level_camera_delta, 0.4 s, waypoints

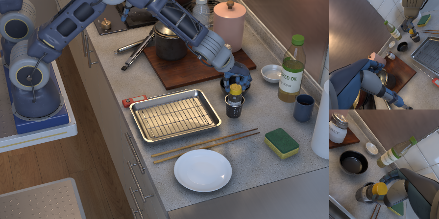R 213 1070 1360, 0 100 0, 95 0 33, 33, tips 12 15 105, 19 60 105, 5 62 105, -8 35 49. L -92 906 1523, 0 100 0, -95 0 -33, 81, tips 13 10 103, 18 -89 104, 3 -89 105, -11 -90 102. Camera 1192, -1 65 76, 100 1 0

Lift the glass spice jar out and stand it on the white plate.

R500500500500500500485t501505499i500498500m500496499r500499501 L500500500
